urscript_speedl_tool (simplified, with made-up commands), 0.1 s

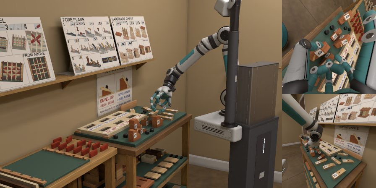R 92 532 1998, -42 71 -56, -84 -6 55, 43, tips 0 -39 147, 110 -35 131, 14 20 147, -14 20 147, 20 7 93. Base. Camera 1473, 0 22 98, 100 0 0

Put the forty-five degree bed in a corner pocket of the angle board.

speedl(in_tool([-0.012, -0.001, 0.012, 0.00, 0.00, 0.00]), a=5)
rq_move(187)
set_thumb([0.000, 0.000, 0.000])
set_index([0.000, 0.000, 0.000])
set_middle([0.000, 0.000, 0.000])
set_ring([0.000, 0.000, 0.000])
set_little([0.000, 0.000, 0.000])
set_base([0.000, 0.000, 0.00])
